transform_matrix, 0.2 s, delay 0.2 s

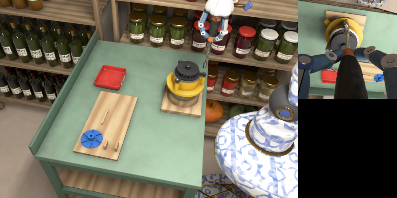R 299 -236 348, 2 1 -100, 38 92 2, 19, tips 0 -15 145, 17 10 146, -15 9 146. Base. Camera 386 595 879, 10 -67 -73, -98 -18 3
matrix: -0.925 0.380 0.019 0.299 0.380 0.925 0.014 -0.236 -0.012 0.020 -1.000 0.348; gripper: 0.019; thumb: 0.000 -0.015 0.145; index: 0.017 0.010 0.146; middle: -0.015 0.009 0.146
base: 0.000 0.000 0.000

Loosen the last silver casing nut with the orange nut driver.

matrix: -0.275 0.961 0.012 0.324 0.961 0.274 0.015 -0.220 0.011 0.015 -1.000 0.349; gripper: 0.004; thumb: 0.002 -0.004 0.140; index: -0.009 -0.001 0.131; middle: 0.010 0.001 0.132
